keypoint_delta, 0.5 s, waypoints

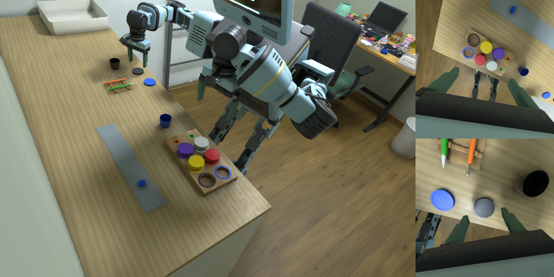R -233 733 1227, -1 100 0, -91 -1 42, 72. L 106 510 662, 0 100 0, -76 0 65, 110. Base. Camera 791, 11 70 71, 99 -16 0

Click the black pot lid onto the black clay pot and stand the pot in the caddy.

R501515500500499500500500499 L500500500501501499501500499 B500500500
